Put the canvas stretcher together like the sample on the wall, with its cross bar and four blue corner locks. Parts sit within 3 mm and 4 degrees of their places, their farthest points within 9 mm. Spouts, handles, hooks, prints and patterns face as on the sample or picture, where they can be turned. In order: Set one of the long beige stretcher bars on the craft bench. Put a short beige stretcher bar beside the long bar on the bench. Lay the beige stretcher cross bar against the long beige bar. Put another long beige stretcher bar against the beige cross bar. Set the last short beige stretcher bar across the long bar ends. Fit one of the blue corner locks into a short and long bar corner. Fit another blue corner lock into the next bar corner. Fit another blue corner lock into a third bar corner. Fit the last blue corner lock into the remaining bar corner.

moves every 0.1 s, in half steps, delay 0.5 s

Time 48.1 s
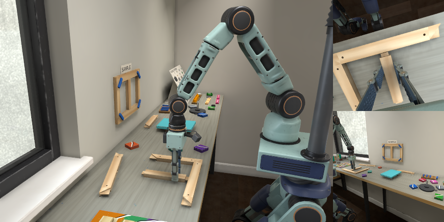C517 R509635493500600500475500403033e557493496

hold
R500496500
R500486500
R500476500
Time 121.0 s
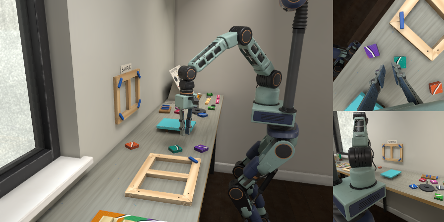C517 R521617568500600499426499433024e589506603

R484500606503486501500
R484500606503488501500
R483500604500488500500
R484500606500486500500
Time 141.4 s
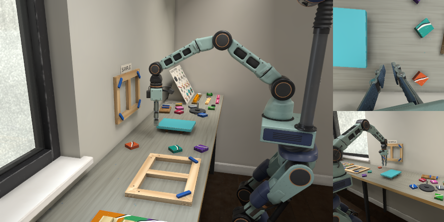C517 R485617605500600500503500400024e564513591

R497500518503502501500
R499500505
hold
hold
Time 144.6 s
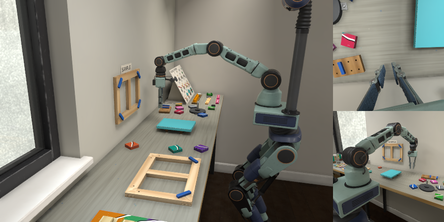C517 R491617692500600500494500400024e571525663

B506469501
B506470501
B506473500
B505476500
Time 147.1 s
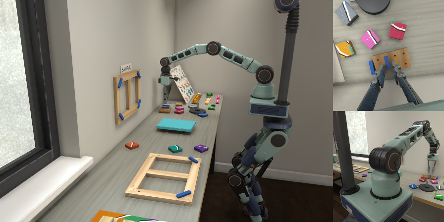C517 R499624739500600500488500401024e577529709

R500500500
R498500501500500500483
hold
hold
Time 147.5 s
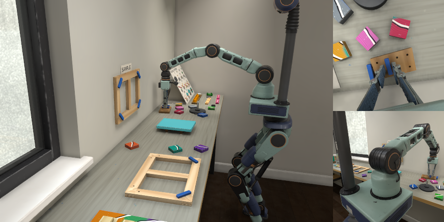C517 R499632739500600500487500401024e576532710

hold
hold
hold
hold
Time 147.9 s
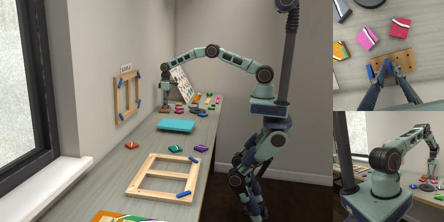C517 R499632739500600500487500401021e576532710

hold
R499488498
R499472498
R500450500
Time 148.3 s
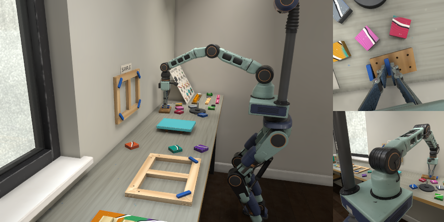C517 R499632739500600500487500401013e576532710

R500436496500498500500
R500428472500494500500
R498434441500492500500
R499458413500488500500
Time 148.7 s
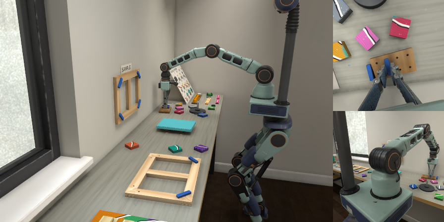C517 R499632739500600500487500401013e576532710

R500486399499484498500
R498498393499482498500
R497500391500482500500
R499500390500484500500
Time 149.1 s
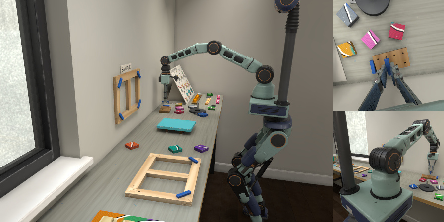C517 R499619737500600500489500401013e578525708

R499500390500484500500
R499500390499482498500
R497500391499482498500
R497500391498484501500
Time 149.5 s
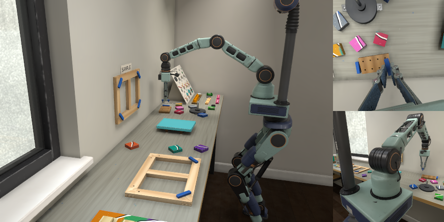C517 R499613716500600500499500400013e580517698

R498500393498484501500
R499498390498482501500
R499500390500482500500
R500500392500484500500
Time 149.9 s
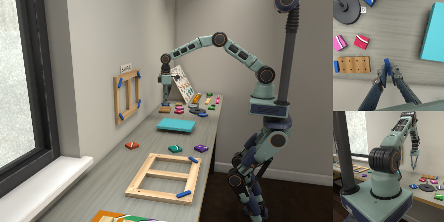C517 R499613692500600500512500401013e580513688

R499500390500484500500
R497500391500484500500
R497502391498484501500
R497500391498482501500
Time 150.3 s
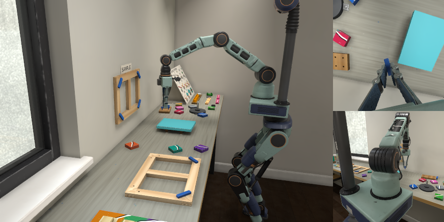C517 R498613669500600500525500403013e580513678

R499500394500482500500
R500500399500484500500
R499502410498486501500
R499500434498490501500
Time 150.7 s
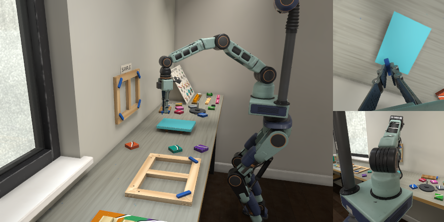C517 R498613645500600500537500407013e578517666

R498500460498494501500
R499500482
hold
R500500500500500500500
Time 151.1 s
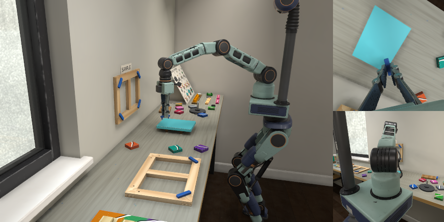C517 R497613619500600500549500413013e576528652

hold
hold
hold
B500502500
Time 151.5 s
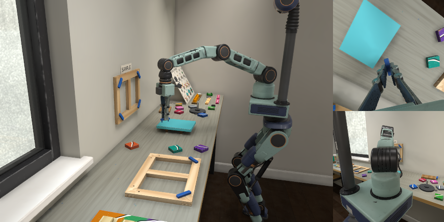C517 R497613612500600500553500415013e575531649

B499506500
R499500498 B498510500
B496514500
B496518500
B495521500
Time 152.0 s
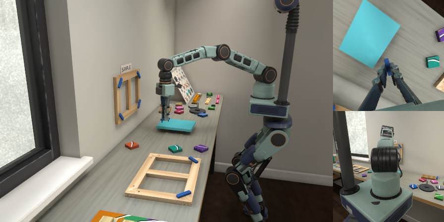C517 R497613612500600500553500415013e575531649

B495525500
B494528501
B493530501
B493532500
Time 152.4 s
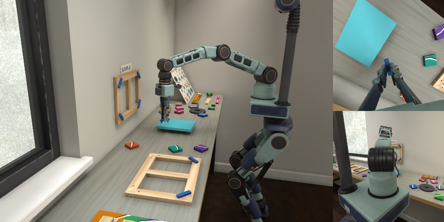C517 R496613607500600500553500415013e575531645

B492535500
B492536500
B492537500
B492538500
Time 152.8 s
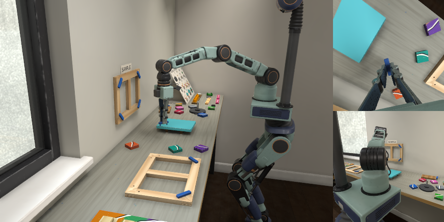C517 R495613595500600500553500415013e573531634

B491539501
B491538501
B492538500
B492536500
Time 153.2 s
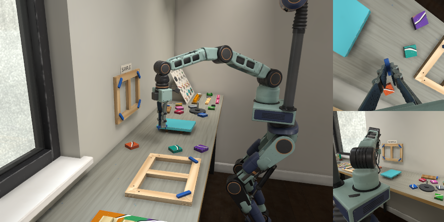C517 R493613580500600500553500415013e571531619

B492535500
B493533500
B494531500
B494528501
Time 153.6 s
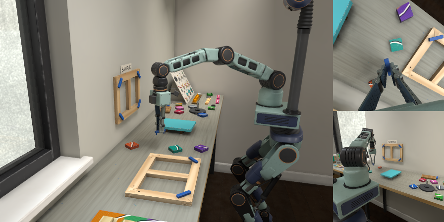C517 R491613562500600500553500415013e569531602

B494525501
B495522500
B496519500
B497515500
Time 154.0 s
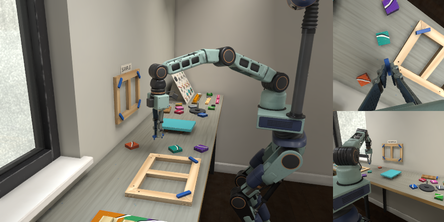C517 R488613547500600500553500415013e567531587

B497511500
B498506500
hold
hold
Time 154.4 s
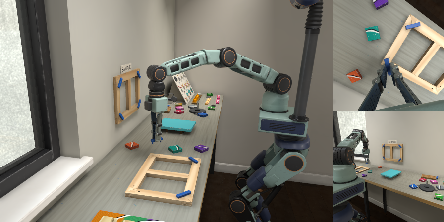C517 R487613536500600500553500415013e565531575

hold
hold
hold
R499512503
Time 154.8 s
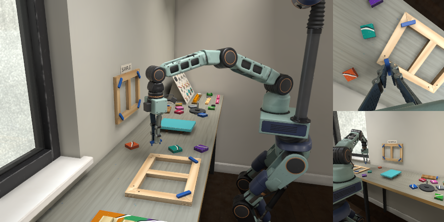C517 R487613532500600500553500415013e565531570

R499526505
R498540508
R496546509
R498546508500502500500
R498538508
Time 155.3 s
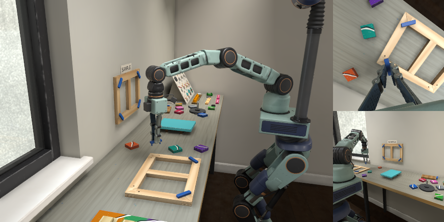C517 R487613532500600500553500415013e565531570

R500528504
R499520503
R500520500
R500522500
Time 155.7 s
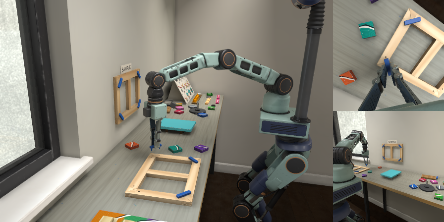C517 R486621534500600500553500415013e564533571

R500522500
R500522500
R500522500
hold
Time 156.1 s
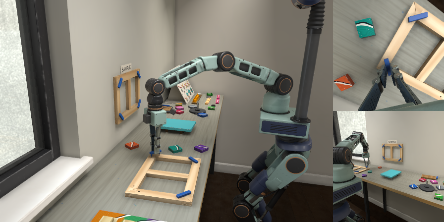C517 R486628535500600500553500415013e563536571

hold
hold
R501528502
R501538502
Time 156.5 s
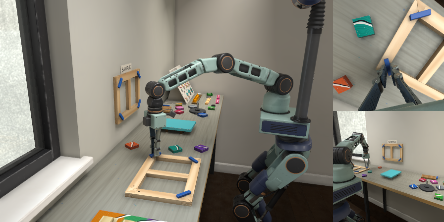C517 R486630535500600500553500415013e562537571

R501536502
hold
hold
R502540499506500503500
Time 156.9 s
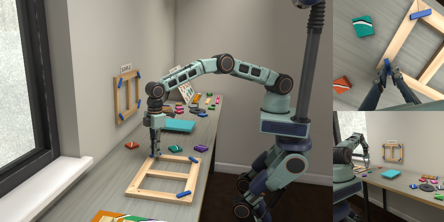C517 R486631535500600500553500415013e562538571

R502548499509500504500
R501548502498500497500
R500548504485500490500
R501548502496500498500
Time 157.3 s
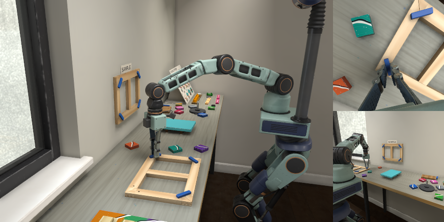C517 R486632535500600500553500415013e562539571

R503548498513500506500
R502548499505500501500
R499548503488500491500
R499548503491500492500
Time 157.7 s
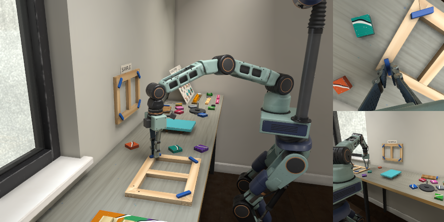C517 R486632535500600499553500415013e562539570

R503548501503500501500
R502548499508500502500
hold
hold
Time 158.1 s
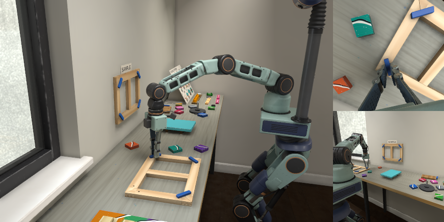C517 R486632535499600500552500415013e562539570

R500520500
R500496500
R500492500
R500492500
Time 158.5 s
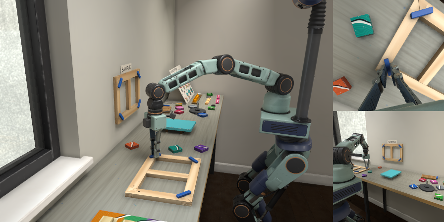C517 R486632535499600500552500415013e562539571

R500496500
hold
hold
R500508500
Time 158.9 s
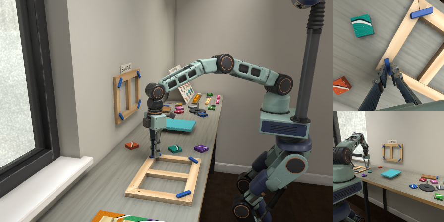C517 R486632535500600500552500415013e562538571

R500516500498500501510
R500508500
R500496500
R499486503
R501470502
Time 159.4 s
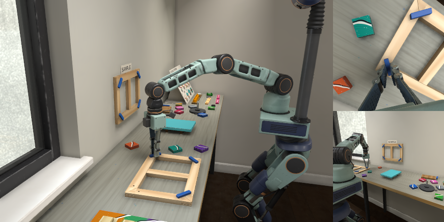C517 R486631535500600501552500415013e562538570

R501446509
R500432521500504500500
R500444556500510500500
R500468588502516499500
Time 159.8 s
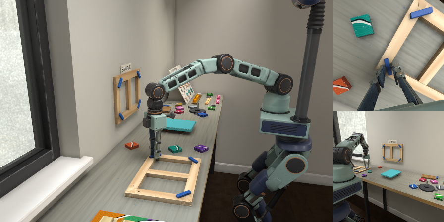C517 R485631535500600500552500415023e562538571

R500488604501520497500
R500498604499520498500
R499502607500520500500
R500500608500520500500
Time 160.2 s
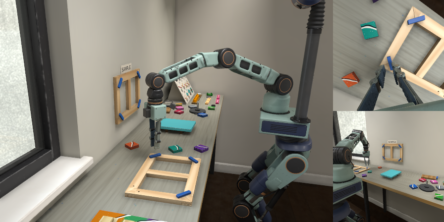C517 R486620538499600500550500414023e564532572

R499500607500520500500
R499500607500520500500
R499500607502520499500
R499500607502520499500
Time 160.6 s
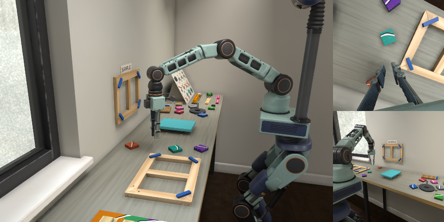C517 R486617560500600500538500407023e565522583

R499500607500520500500
R499500607500520500500
R499500607502520499500
R499502607502520499500
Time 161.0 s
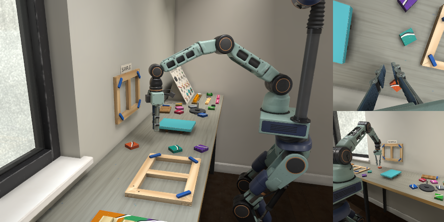C517 R486617584500600500523500403023e567517595

R499502607500520500500
R500500608500520500500
R501500606500520500500
R499502607500520500500
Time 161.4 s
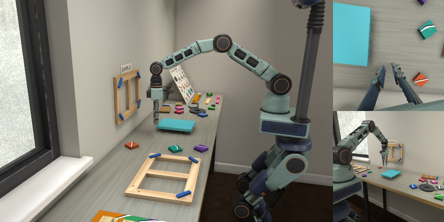C517 R486617607500600500508500400023e567516605

R499500599500518500500
R500502588501516502500
R500500564503512501500
R500500539502508499500
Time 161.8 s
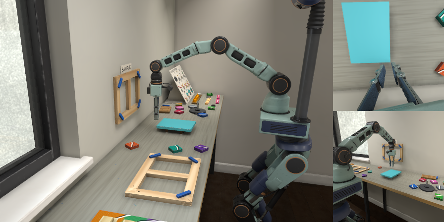C517 R486617630500600500493500400023e567519615

R500500516
hold
hold
hold
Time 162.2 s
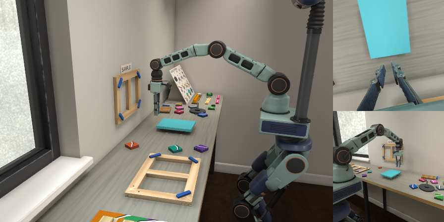C517 R486617651500600500480499402023e566524624

hold
B500498500
B501495500
B502492500
B503489500
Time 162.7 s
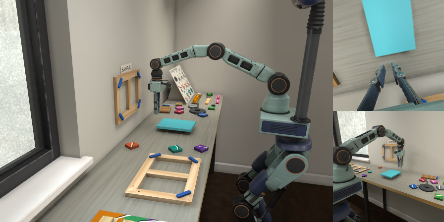C517 R486617654500600500478500403023e566527627

B503485500
B504482500
B504479500
B505476500
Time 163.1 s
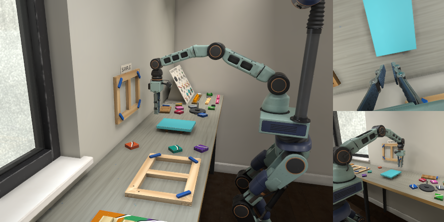C517 R486617656500600500478500403023e566527628

B506474500
B506472500
B507469500
B507467500
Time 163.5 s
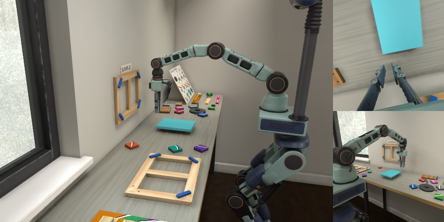C517 R487617662500600500478500403023e567527633

B507465500
B508464500
B508463500
R498502501 B508462500
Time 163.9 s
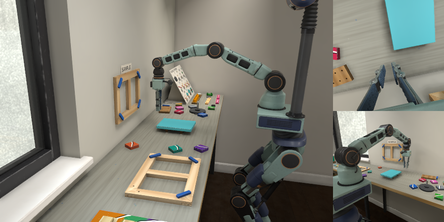C517 R488617674500600500478500403023e568527645

B508461500
B509461499
B509461499
B509461500
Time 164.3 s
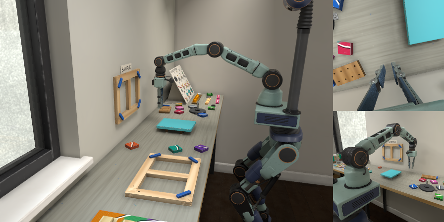C517 R491617689500600500478500403023e571527660

B508461500
B508461500
B508463500
B508464500
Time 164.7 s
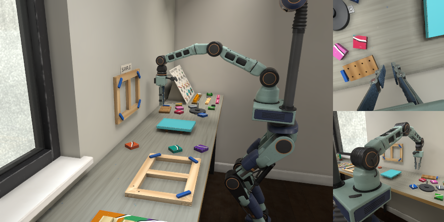C517 R493617709500600500478500403023e573527681

R500500500 B507467500
B507468500
B506470500
B506472500
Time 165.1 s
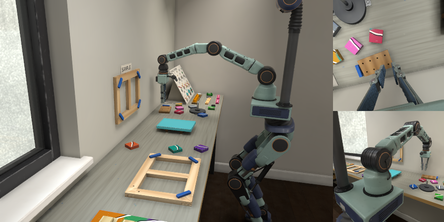C517 R495617724500600500478500403023e575527694

B505475500
B505478500
B504481500
B504484500
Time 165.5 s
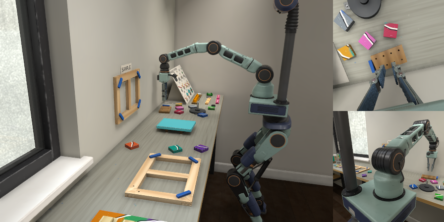C517 R498617740500600500478500403023e578527712

B503487500
B502490500
B501493500
hold
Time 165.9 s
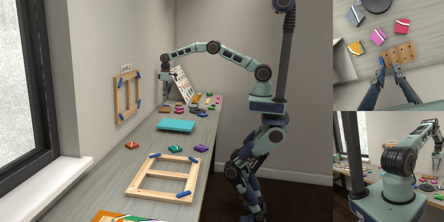C517 R499617749500600500478500403023e579527720

hold
hold
hold
hold
